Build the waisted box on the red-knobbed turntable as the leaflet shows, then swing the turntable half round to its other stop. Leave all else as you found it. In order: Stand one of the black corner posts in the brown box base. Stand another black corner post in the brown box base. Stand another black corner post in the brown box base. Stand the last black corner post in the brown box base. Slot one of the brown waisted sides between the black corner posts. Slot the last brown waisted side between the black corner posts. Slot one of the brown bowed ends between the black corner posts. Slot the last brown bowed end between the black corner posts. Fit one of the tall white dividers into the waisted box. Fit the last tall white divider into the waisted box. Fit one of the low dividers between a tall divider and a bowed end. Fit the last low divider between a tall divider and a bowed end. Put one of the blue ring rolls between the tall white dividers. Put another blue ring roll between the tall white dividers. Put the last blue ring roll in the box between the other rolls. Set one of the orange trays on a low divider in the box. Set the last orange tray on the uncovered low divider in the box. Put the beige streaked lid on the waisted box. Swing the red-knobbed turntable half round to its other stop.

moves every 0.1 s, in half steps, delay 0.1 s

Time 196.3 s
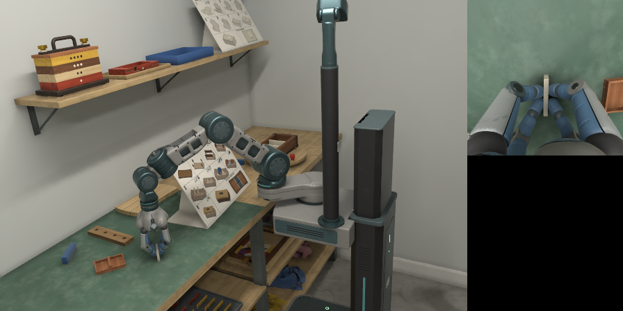C521 R414700561500600500414500551013t500486657i519500657m500518657r485500658e474605590

Rt500510495i484500492m500485492r514500492
R500492500
R504482502
R520460509500502500500
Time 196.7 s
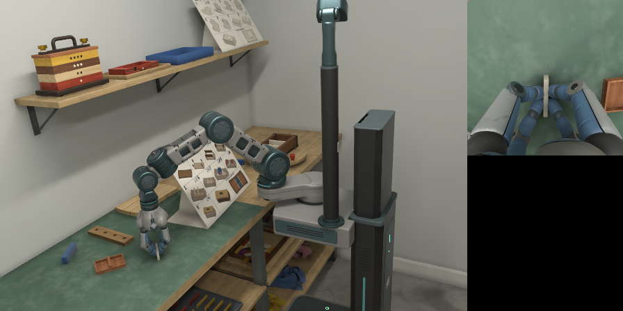C521 R414698562500600500414500551011t500487657i517500657m500517657r486500657e475604590

R539442518500504500500
R560426529500508500500
R576422540500510500500
R582426553502510499500
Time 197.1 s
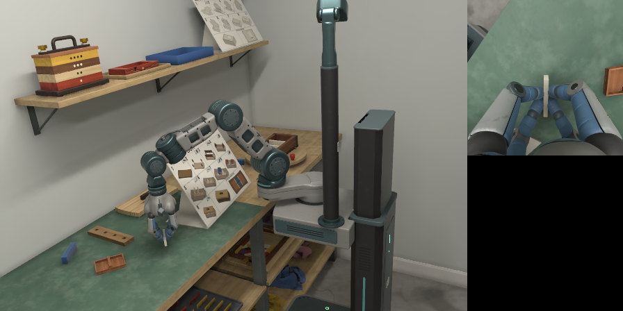C521 R426684567499600500416499555011t500487657i517500657m500517657r486500657e487593597

R583432564501512497500
R581444575501512497500
R578454586501514497500
R573468596501514497500e581482575
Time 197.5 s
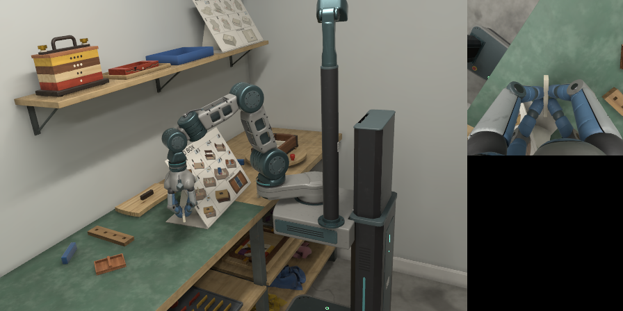C521 R443672582499600500422499562011t500487657i517500657m500517657r486500657e506584610

R567478602501512497500
R562488610501512497500
R559496609501514497500
R558500610502514499500
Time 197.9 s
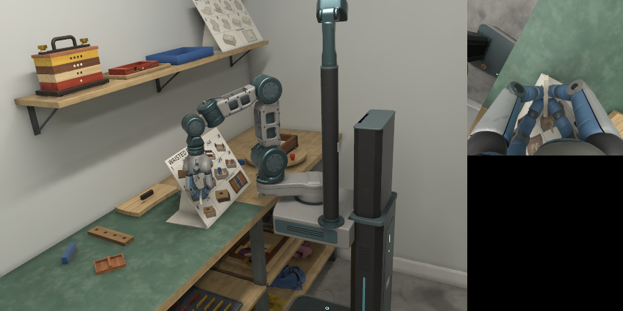C521 R458669607499600500429500570011t500487657i517500657m500517657r486500657e523583624

R557500613502514499500m501486493
R557500613501514497500m501486493
R554500612501514497500m501486493
R554500612502512499500m502486493
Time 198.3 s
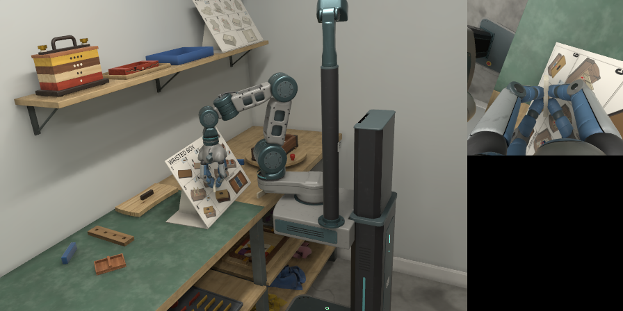C521 R468669628500600500435500576011t500487657i517500657m500517657r486500657e538585632

R556500611502512499500m502486493
R556500611502514499500m502486493
R554500612500514500500t500508496m502486493
R554500612500512500500m502486493
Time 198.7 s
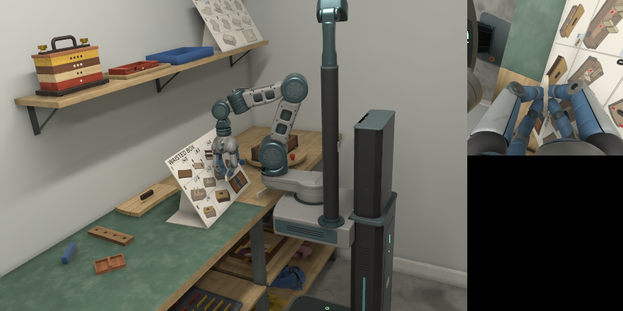C521 R480669651499600499442500582011t500487657i517500657m500517657r486500657e549587634

R554498612502512499500m502486493
R552498611502514499500m502486493
R552500611502514499500m502486492
R552500611502512499500m502486492
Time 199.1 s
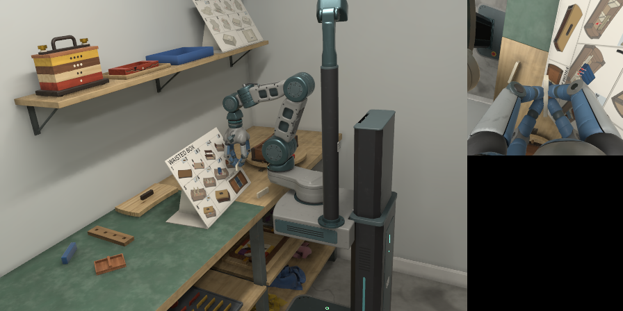C521 R492669675499600499450500587011t500487657i517500657m500517657r486500657e551586637

R552500611502512499500i485501492m502486492
R553500610502514499500i485501492m502486492
R553500613502514499500i485501492m502486493r513501493
R553500613502514499500i485501492m502486493r513501493
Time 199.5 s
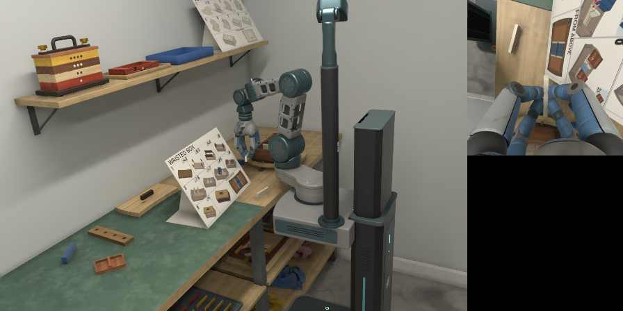C521 R503669698500600499459501591011t500487657i517500657m500517656r486500657e548584645

R552502611502512499500i485501492m502486493r513501493
R552504611502512499500i485501492m502486492
R552504611503514501500t501508496i485501492m502486492
R552506611503514501500t501508496i485501492m502486493r513501493
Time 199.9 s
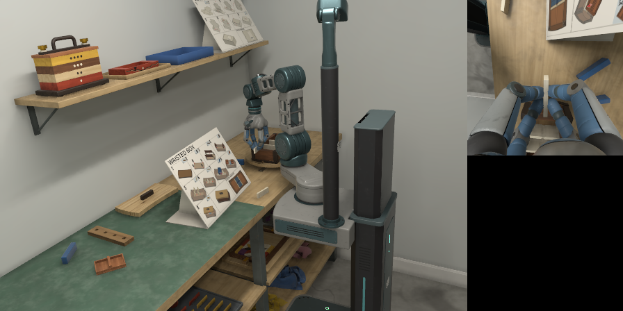C521 R515670722500600499468501595011t500487657i517500657m500517656r486500657e545583660

R551508610502512499500t501508496i485501492m502486493r513501493
R545510601502512499500t501508496i485501492m503486493r513501493
R537510588502510499500t501508496i485501492m503486493r513501493
R525516560503506501500t501508496i485501492m503486493r513501493
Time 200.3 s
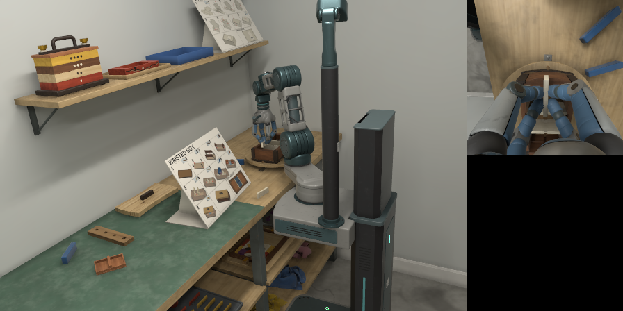C521 R525671743500600499476501597011t500487657i517500657m500517656r486500657e545586677

R511520533503504501500t501508496i485501492m503486493r513501493
R503514512t501508496i485501492m503485493r513501493
Rt501508496i485501492m503485493r513501493
Rt501508496i485501492m503485492r513501493
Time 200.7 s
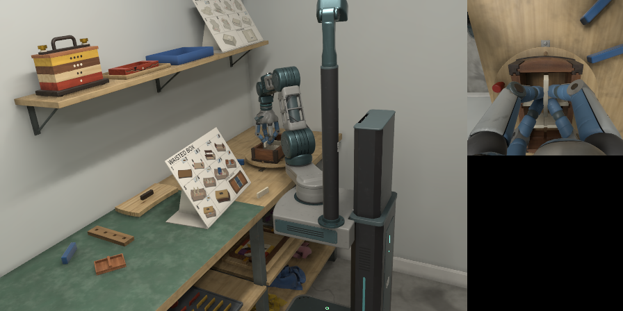C521 R527674747500600500478500597011t500487657i517500657m500517657r486500657e545587681

R497500499t501508496i484501492m503485492r513501493
Rt501508496i484501492m503485492r512501493
Rt501508496i484501492m503486492r512501493
Rt501508496i485501492m503486492r513501493
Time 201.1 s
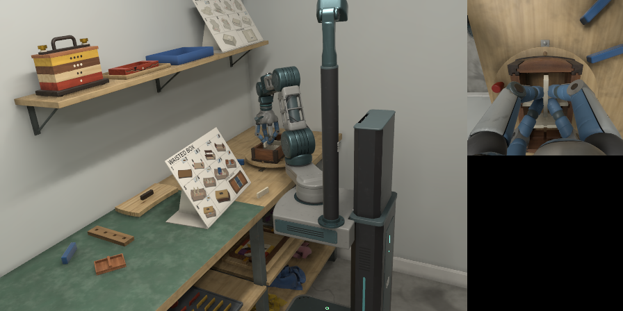C521 R527674747500600500478500597011t500487657i517500657m500517657r486500657e545587681

R500502500499498498500t501508496i485501492m503486492r513501493
R499504498497496499500t501508496i485501492m503486492r513501493
R499506498i485501492m503486493r512501493
R500508500i485501492m503486493r512501493
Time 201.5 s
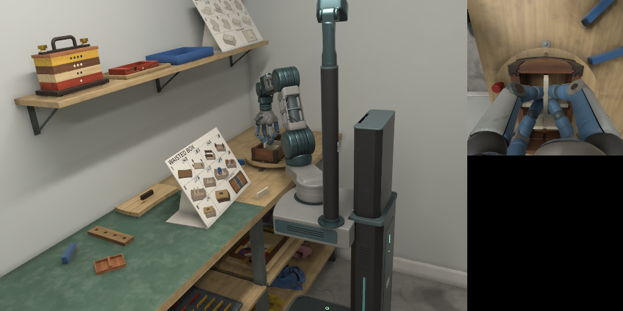C521 R527675747500600499476501597011t500487657i517500657m500517656r486500657e545588681

R499510498i485501492m503486493r512501493
R498510497t501508497i485501492m503486493
R498510497t501508497i485501492m503486493
R499510498t501508496i484501491m503486492r512501493
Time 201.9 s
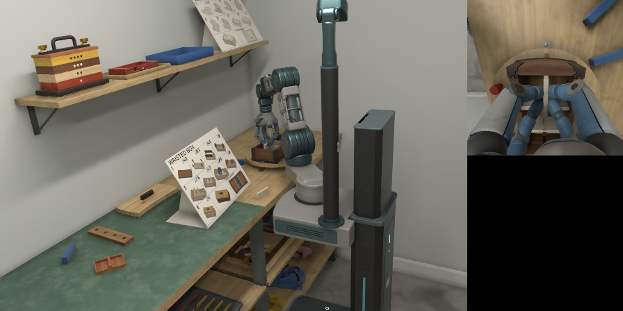C521 R526677747500600499476501597011t500487657i517500657m500517656r486500657e544588682

R500512500t501508496i484501492m503486493r512501494
R501512502t501508496i485501492m503486493r512501494
R501510502t501508496i485501492m503486492
R501512502t501508496i484501492m503486493r512501494
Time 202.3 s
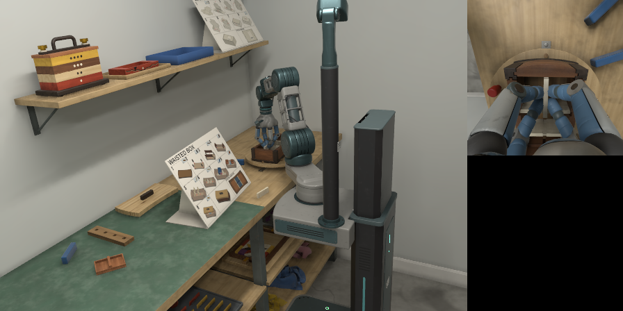C521 R527680747500600499476501597011t500487657i517500657m500516656r486500657e544588683

R500512500t501508496i485501492m503486493
R500510500t501508496i485501492m503486493r512501494
R500510500t501508496i485501492m503486492r512501493
R500510500t501508496i485501492m503486493r512501494
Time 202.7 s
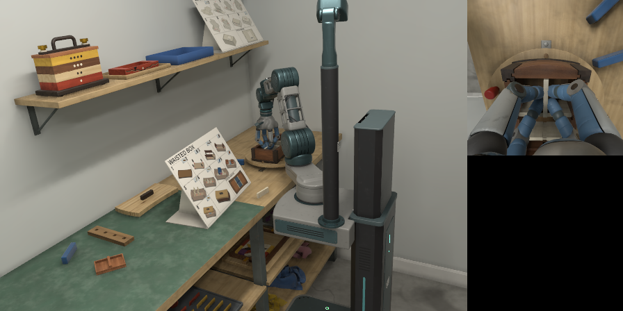C521 R527682747500600499476501597011t500487657i517500657m500516656r486500657e544589684

R500510500t501508496i485501492m503486493r512501494
R500510500t501508496i485501492m503486493r512501494
R500512500t501508496i485501492m503486493r512501494
R499512498t501508496i485501492m503486492
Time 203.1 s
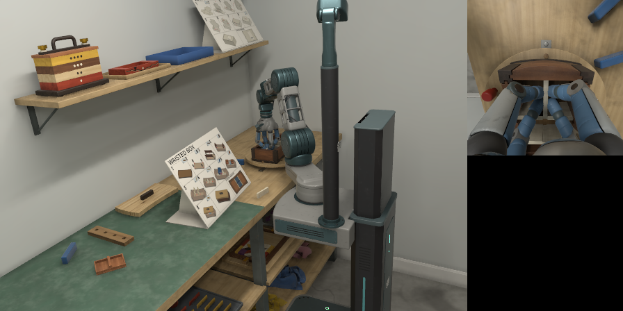C521 R527684747500600499476501597011t500487657i517500657m500517656r486500657e544589684

R499510498t501508496i485501492m503486492e506502506
R500510500t501508496i485501492m503486493r512501494
Rt501508496i485501492m503486493r512501494
Rt501508496i485501492m503486493r512501494
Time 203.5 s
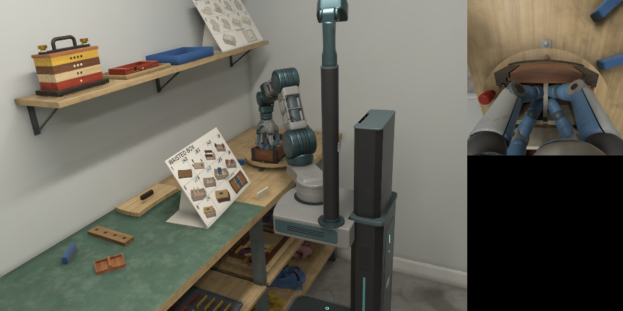C521 R527687747500600499476501597011t500487657i517500657m500516656r486500657e544589685

Rt501508496i485501492m503486493r512501494
Rt501508496i485501492m503486493r512501494
Rt501508496i485501492m503486493r512501494
Rt500504498i492500496m502493496r506500497
Rt500499500i499500500m500500499r500500499
Rt500498500i502500500m500502500r498500500
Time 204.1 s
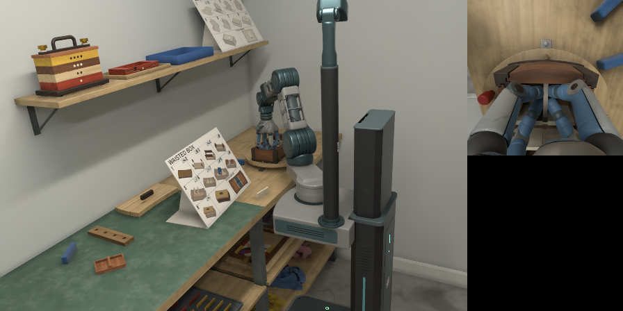C521 R527686747500600499476501597012t500486657i517500657m500517656r485500657e544589685

Rt500496500i504500500m500504500r496500500
Rt500493499i506500499m500506500r494500500
Rt500493500i506500500m500506501r494500500
Rt500496500i506500501m500502501r497500501
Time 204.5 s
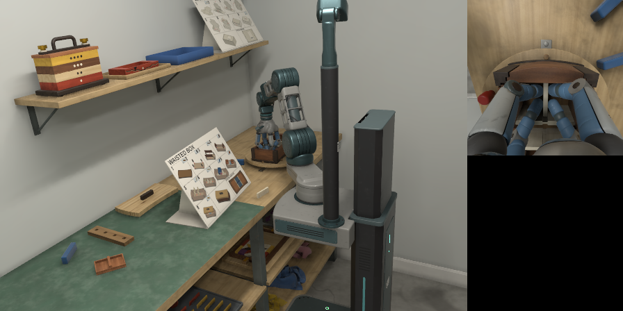C521 R527686747500600499476501597025t500479657i523500656m500523657r479500657e544589685

Ri505500501m500499501
R500482500i504500501
R500448500
R496432482500502500500t500497500i503500500m500502500r497500500
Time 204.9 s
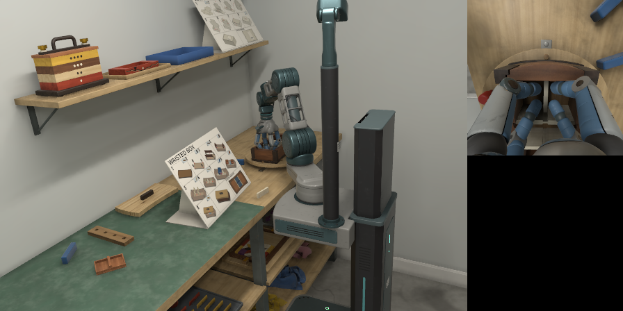C521 R527684747500600499476501597026t500477657i527500657m500522658r478500658e545588683

R493442450500504500500i499500500m500503500
R490462419499506498500t500498500i497500500
R487476398499506498500
R485488387500506500500
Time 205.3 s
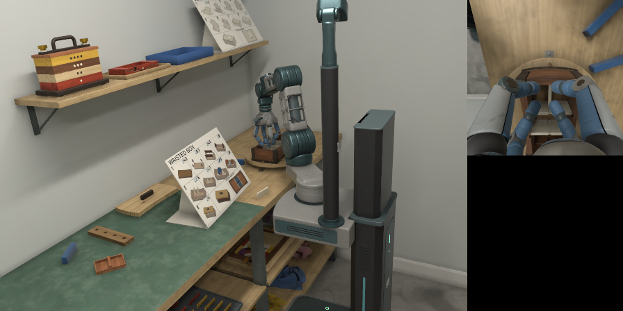C521 R525673735500600499479501598031t500475657i526500657m500525658r475500658e547584668

R486496385500508500500
R486498385498508501500
R486500385497508499500
R485502383497508499500
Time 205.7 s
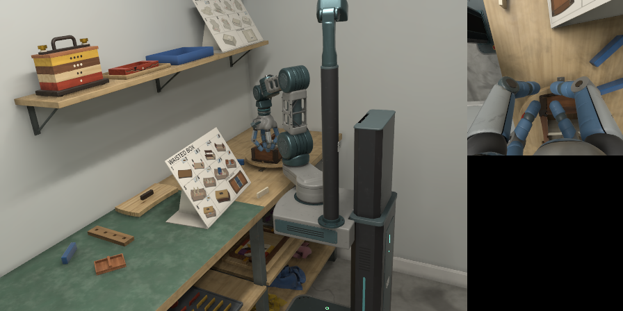C521 R522672711500600500484500599031t500475657i525500657m500525658r475500658e551584646

R485504383499508498500e541530409
R489506406500506500500
R495506442498504501500
R497506472
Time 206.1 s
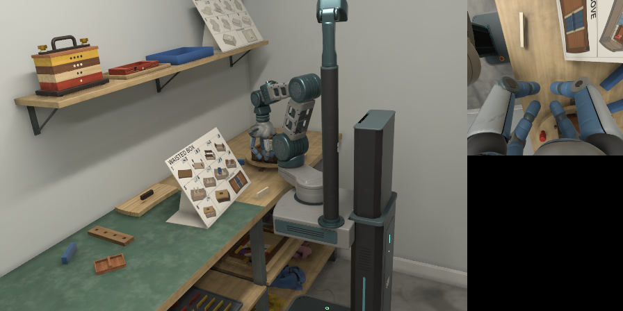C521 R519672689500600501489499599031t500475657i525500657m500525658r475500658e559590630

R494506487e525498518
R495506489497502499500e558490553
R500508484e579488571
R500508477e565494552
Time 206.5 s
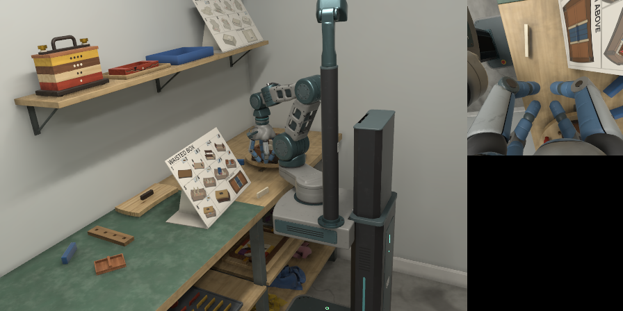C521 R518674686501600500490500600031t500475657i525500657m500525658r475500658e569589638

R499506475e538500524
R496504479500500500500e520502509
R497506483500502500500e516500511
R497506483e519496519
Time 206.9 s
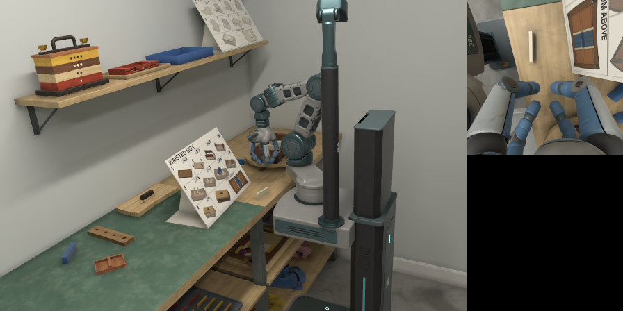C521 R518675681501600500491500600031t500475657i525500657m500525658r475500658e575589643

R496508479e520492525
R496520467498502501500e522486543
R495536454498504501500e516482553
R497540453e505484544
